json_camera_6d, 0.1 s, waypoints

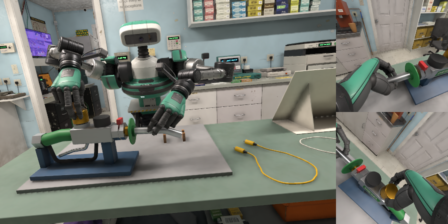R -271 2 584, 7 96 29, 18 27 -95, 40, tips 14 18 124, 24 73 125, 6 73 125, -10 40 61, -21 39 55. L -46 51 589, -53 83 18, 4 -19 98, 14, tips 15 -31 124, 24 -59 124, 6 -61 125, -10 -43 56, -22 -42 51. Base. Camera 329, -9 -96 -26
{"right": {"position": [-0.271, 0.002, 0.584], "rotation": [0.981, -0.117, 0.153, 0.180, 0.272, -0.945], "gripper": 0.040, "thumb": [0.014, 0.018, 0.124], "index": [0.024, 0.073, 0.125], "middle": [0.006, 0.073, 0.125], "ring": [-0.010, 0.040, 0.061], "little": [-0.021, 0.039, 0.055]}, "left": {"position": [-0.046, 0.051, 0.589], "rotation": [-0.849, -0.523, -0.070, 0.036, -0.189, 0.981], "gripper": 0.014, "thumb": [0.015, -0.031, 0.124], "index": [0.024, -0.059, 0.124], "middle": [0.006, -0.061, 0.125], "ring": [-0.010, -0.043, 0.056], "little": [-0.022, -0.042, 0.051]}, "base": [0.000, 0.000, 0.000]}

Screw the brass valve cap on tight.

{"right": {"position": [-0.272, 0.001, 0.583], "rotation": [0.883, 0.068, -0.465, -0.462, 0.306, -0.833], "gripper": 0.025, "thumb": [0.018, 0.046, 0.117], "index": [0.022, 0.058, 0.122], "middle": [0.006, 0.058, 0.120], "ring": [-0.010, 0.041, 0.057], "little": [-0.021, 0.040, 0.052]}, "left": {"position": [-0.045, 0.052, 0.589], "rotation": [-0.849, -0.526, -0.059, 0.048, -0.188, 0.981], "gripper": 0.000, "thumb": [0.019, -0.064, 0.110], "index": [0.021, -0.043, 0.118], "middle": [0.005, -0.045, 0.117], "ring": [-0.011, -0.043, 0.056], "little": [-0.021, -0.041, 0.051]}, "base": [0.000, 0.000, -0.001]}
